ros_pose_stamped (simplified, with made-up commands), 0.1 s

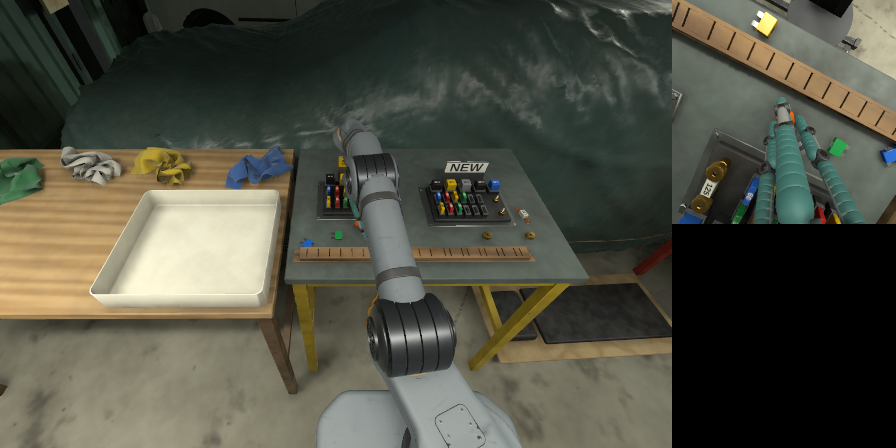R 622 56 22, -30 -26 -92, -91 36 20, 35. Base. Head 0 49. Camera 18 169 754, 66 0 -75, 0 -100 0
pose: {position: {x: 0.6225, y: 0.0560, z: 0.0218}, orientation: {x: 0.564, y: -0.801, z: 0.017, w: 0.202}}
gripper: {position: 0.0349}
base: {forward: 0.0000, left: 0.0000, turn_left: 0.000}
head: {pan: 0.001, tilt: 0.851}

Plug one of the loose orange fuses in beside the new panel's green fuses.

pose: {position: {x: 0.6206, y: 0.0518, z: 0.0427}, orientation: {x: 0.541, y: -0.821, z: 0.020, w: 0.182}}
gripper: {position: 0.0327}
base: {forward: 0.0000, left: -0.0001, turn_left: 0.000}
